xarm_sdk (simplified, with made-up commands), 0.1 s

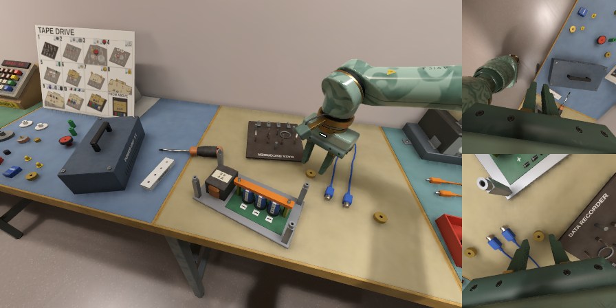R 560 -216 888, 1 1 -100, 76 65 1, 40. L 440 361 1124, 0 0 -100, 100 0 0, 12. Base. Head 0 43. Camera 203 0 1256, 73 0 -68, 0 -100 0
right.set_servo_cartesian([559.5, -215.6, 888.3, 179.3, -0.3, 130.7])
right.set_gripper_position(307)
left.set_servo_cartesian([439.7, 361.0, 1123.7, -179.8, -0.2, 89.9])
left.set_gripper_position(89)
base.move(0.0, 0.0, 0.0)
head.move(0.0, 43.1)

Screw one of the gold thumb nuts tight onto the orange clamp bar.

right.set_servo_cartesian([560.1, -216.5, 874.9, 179.3, -0.3, 130.7])
right.set_gripper_position(260)
left.set_servo_cartesian([439.7, 360.9, 1123.6, -179.8, -0.2, 89.9])
